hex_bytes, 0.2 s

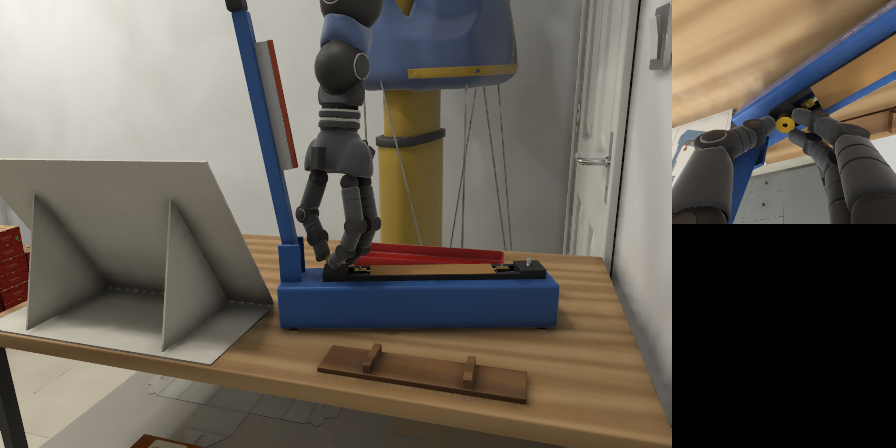R -14 245 738, -9 99 -10, 75 0 -66, 18, tips 0 -22 176, 15 19 178, -15 17 178. Base. Camera 356, -1 27 96, 100 4 0

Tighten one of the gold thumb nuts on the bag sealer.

8088007FB84E801AA7FFF8008627E18007B47E98007D57DF800800800
